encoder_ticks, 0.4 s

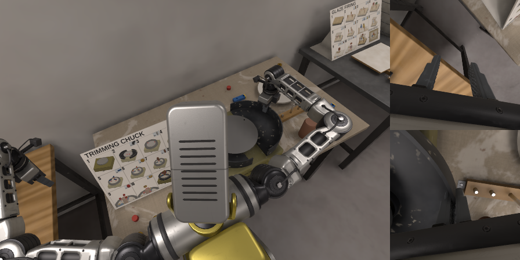R joints 130 83 -122 93 -85 96 -13, 384 -492 122, 1 0 -100, 38 -93 0, 5. L joints 119 65 -95 73 -84 114 -52, 438 466 251, 0 0 -100, -87 -49 0, 48. Torso joints 236. Base. Camera -103 25 895, 57 -17 -80, -43 -89 -12
3522,2994,656,3106,1076,3145,1895,5,3408,2789,966,2876,1088,3347,1456,48,236,0,0,2048

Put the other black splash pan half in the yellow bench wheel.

3498,2968,677,3210,1104,3130,2020,0,3408,2789,966,2876,1088,3347,1456,48,236,0,0,2048
